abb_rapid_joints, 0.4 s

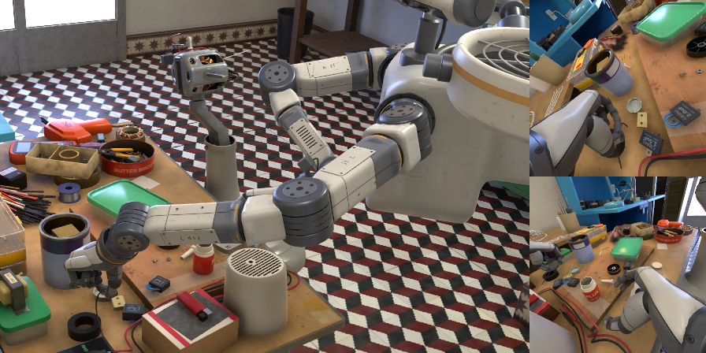R joints 79 -8 -121 117 -164 100 -1, 331 144 68, 34 62 -71, 90 -44 4, 59, tips 15 10 124, 24 83 125, 6 83 125, -10 40 66, -21 39 59. L joints 71 61 -85 63 111 -44 -38, 535 360 44, -1 -1 -100, -88 47 0, 0, tips 18 -40 107, 20 -51 108, 6 -44 66, -9 -40 58, -21 -39 53. Torso joints 360. Camera 151 1304 826, 11 -88 -47, -98 -17 9
T_ROB_R: MoveAbsJ [78.9,-8.3,-121.2,117.1,-164.0,100.0,-1.2], vmax, fine, tool0;
T_ROB_R: g_MoveTo 58.7;
T_ROB_R: Set_thumb [15.1,9.8,124.1];
T_ROB_R: Set_index [23.7,83.4,125.4];
T_ROB_R: Set_middle [5.9,83.5,125.1];
T_ROB_R: Set_ring [-10.2,40.0,66.0];
T_ROB_R: Set_little [-21.3,39.5,59.1];
T_ROB_L: MoveAbsJ [71.4,61.4,-85.5,63.3,110.6,-44.2,-38.1], vmax, fine, tool0;
T_ROB_L: g_MoveTo 0.0;
T_ROB_L: Set_thumb [17.7,-40.1,106.8];
T_ROB_L: Set_index [19.7,-51.2,107.8];
T_ROB_L: Set_middle [6.4,-43.5,65.8];
T_ROB_L: Set_ring [-9.5,-40.3,58.4];
T_ROB_L: Set_little [-21.0,-39.3,53.3];
Set_torso [359.9];

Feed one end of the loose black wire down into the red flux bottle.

T_ROB_R: MoveAbsJ [78.7,-8.3,-121.4,116.9,-164.2,100.0,-1.1], vmax, fine, tool0;
T_ROB_R: g_MoveTo 58.5;
T_ROB_R: Set_thumb [15.2,9.9,124.2];
T_ROB_R: Set_index [23.8,83.2,125.4];
T_ROB_R: Set_middle [5.9,83.3,125.0];
T_ROB_R: Set_ring [-10.2,39.9,66.0];
T_ROB_R: Set_little [-21.1,39.8,58.6];
T_ROB_L: MoveAbsJ [79.1,64.2,-86.9,67.7,108.1,-49.8,-32.8], vmax, fine, tool0;
T_ROB_L: Set_thumb [18.2,-45.2,103.8];
T_ROB_L: Set_index [20.6,-45.9,104.6];
T_ROB_L: Set_middle [6.4,-44.6,63.3];
T_ROB_L: Set_ring [-10.5,-41.7,56.6];
T_ROB_L: Set_little [-21.2,-40.9,51.1];
Set_torso [361.2];
